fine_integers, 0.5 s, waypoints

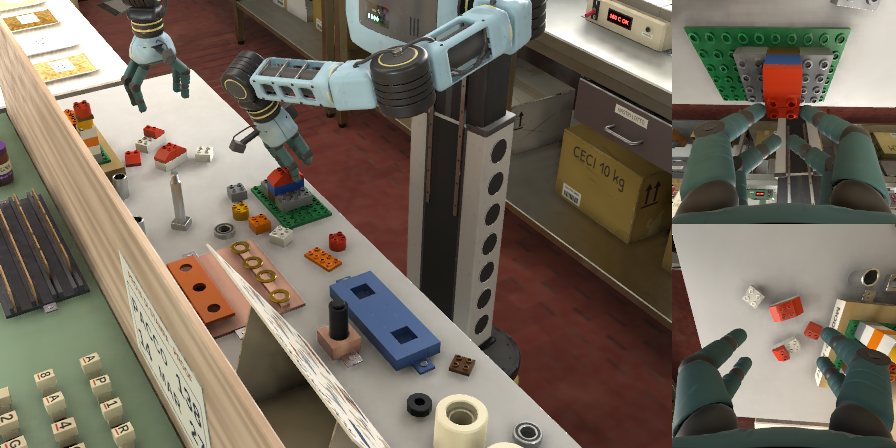R 445 -341 149, -1 1 -100, 99 -15 -1, 77, tips 18 -47 131, 19 46 131, -19 46 131, -19 -46 131. L 348 -44 71, -38 11 -92, -26 -97 -1, 34, tips 18 24 130, 19 -27 131, -19 -10 127, -19 11 127. Base. Camera 1261 1021 899, -57 -60 -57, -71 70 -2
44472,-34110,14881,-23761,-20335,89,7666,1817,-4657,13085,1857,4629,13111,-1857,4628,13104,-1857,-4627,13133,34814,-4353,7115,-29890,3899,6169,3422,1774,2361,13006,1857,-2681,13130,-1857,-1040,12662,-1857,1058,12657,0,0,0

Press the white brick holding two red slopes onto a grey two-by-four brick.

45401,-34046,5941,-20209,-24006,70,7712,1822,-4677,13083,1857,4574,13105,-1857,4583,13074,-1857,-4665,13058,35123,705,11384,-30092,3921,5477,3931,1874,2761,13106,1857,-2781,13130,-1857,-2666,13046,-1857,2745,13043,-8,9,-2
